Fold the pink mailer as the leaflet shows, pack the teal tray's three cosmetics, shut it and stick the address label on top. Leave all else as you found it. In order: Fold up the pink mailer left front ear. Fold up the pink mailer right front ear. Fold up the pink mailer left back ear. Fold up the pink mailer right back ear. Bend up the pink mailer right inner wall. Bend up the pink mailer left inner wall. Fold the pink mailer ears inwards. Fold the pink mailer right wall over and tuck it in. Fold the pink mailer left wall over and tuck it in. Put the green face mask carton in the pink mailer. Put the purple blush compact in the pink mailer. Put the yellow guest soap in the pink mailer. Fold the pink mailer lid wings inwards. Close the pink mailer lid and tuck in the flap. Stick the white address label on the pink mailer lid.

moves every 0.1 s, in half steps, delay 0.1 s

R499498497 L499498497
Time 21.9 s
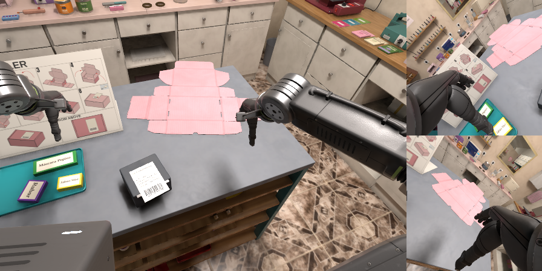C548 R534613358500600500485500599081t513490603i518589604m503590605r489590602l476588586e581563273 L419611355500600500515500401080t513510603i518411604m503410605r489410602l476412586e369567277

Rm500499500
Ri498500500m500484499r500491501l500498501
Ri496500500m500463488r500464495l502480506
Ri496500500m501454468r502447472l505455497
Rm502466464r502458456l506449473
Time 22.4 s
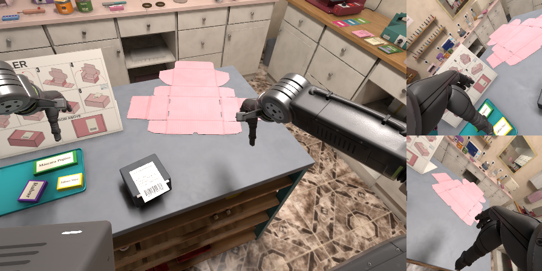C548 R534613358500600500485500599072t513490603i515589604m503560598r489563601l478574591e581563273 L419611355500600500515500401080t513510603i518411604m503410605r489410602l476412586e369567277

Rm501486474r502482464l503470461
Rl502491469
Rm500499494l500500489
Rr500501496l500500496
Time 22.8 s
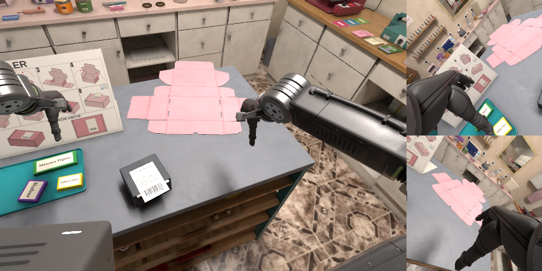C548 R534613358500600500485500599060t513489603i513588604m505537566r491533559l482532553e581563273 L419611355500600500515500401080t513510603i518411604m503410605r489410602l476412586e369567277

Rl500500498 Lm500501500
Rr500500498 Li498500500m500516499r500509501l500502501
Li497500500m500537488r500536496l502520506
Li496500500m501546468r502553473l505545497
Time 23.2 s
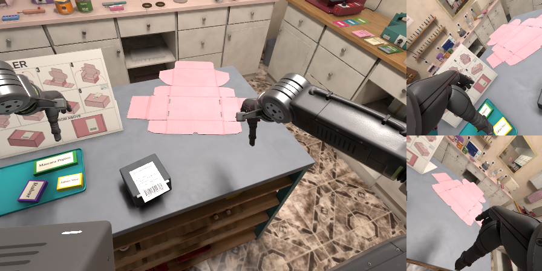C548 R534613358500600500485500599060t513489603i513588604m505536563r492534556l482532550e581563273 L419611355500600500515500401080t513510603i517411604m503421605r489417603l477414587e369567277

Li497500500m502534464r502542457l506551473
Lm501514474r502518463l503530461
Ll502509469
Lm500501494l500500489
